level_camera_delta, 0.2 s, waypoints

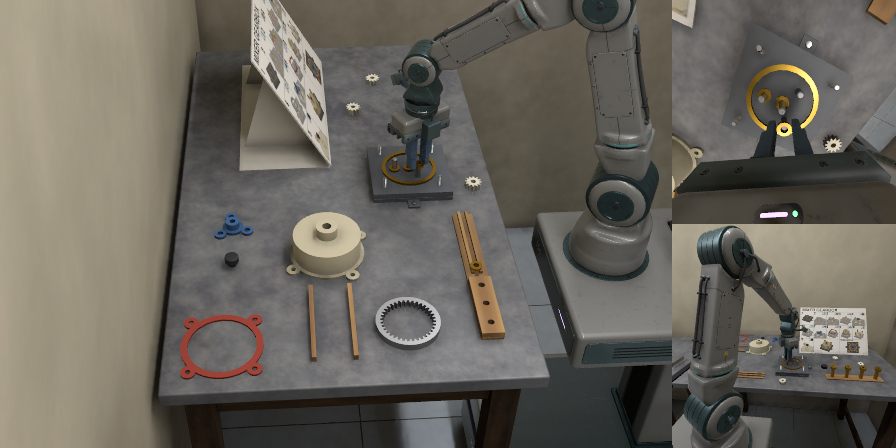R 162 1099 1459, 0 100 0, 84 0 55, 21. Base. Camera 1161, 0 66 75, 100 0 0

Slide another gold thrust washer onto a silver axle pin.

R500505500500500500496 B500500500
